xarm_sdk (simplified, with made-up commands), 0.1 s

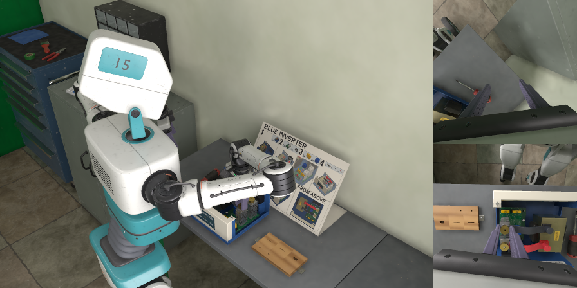R 393 -99 117, 0 0 -100, -4 100 0, 25. L 358 354 178, 32 12 -94, 39 89 24, 80. Base. Camera -339 -1123 1285, 43 69 -58, 84 -55 -4
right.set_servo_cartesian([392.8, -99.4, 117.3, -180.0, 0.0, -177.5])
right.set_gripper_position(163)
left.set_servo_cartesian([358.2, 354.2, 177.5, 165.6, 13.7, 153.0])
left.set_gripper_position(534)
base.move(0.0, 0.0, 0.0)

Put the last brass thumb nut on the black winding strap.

right.set_servo_cartesian([393.7, -99.9, 116.3, -180.0, 0.0, -204.9])
right.set_gripper_position(1)
left.set_servo_cartesian([358.3, 354.1, 177.5, 165.6, 13.7, 153.0])
base.move(-0.2, 0.0, 0.0)
